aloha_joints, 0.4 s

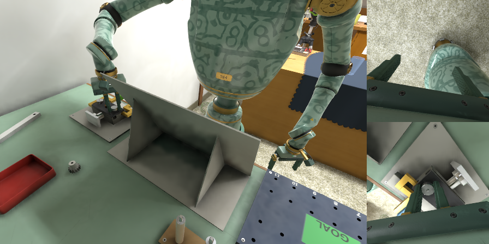R joints 36 62 -53 110 91 -98 -160, 383 -338 865, 1 1 -100, 78 -62 0, 24. L joints -33 25 -12 87 30 -52 58, 79 334 587, 0 0 -100, 51 -86 0, 110. Torso joints 382. Base. Camera 812 156 1277, -72 -34 -61, -45 89 4
[-0.575, 0.432, -0.204, 1.514, 0.524, -0.909, 1.004, 1.00, 0.621, 1.085, -0.917, 1.924, 1.587, -1.709, -2.796, 0.22, 0.382, 0.000, 0.000, 0.000]

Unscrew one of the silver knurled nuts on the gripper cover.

[-0.575, 0.432, -0.204, 1.514, 0.523, -0.909, 1.004, 1.00, 0.623, 1.089, -0.921, 1.928, 1.586, -1.707, -2.496, 0.36, 0.382, 0.000, 0.000, 0.000]
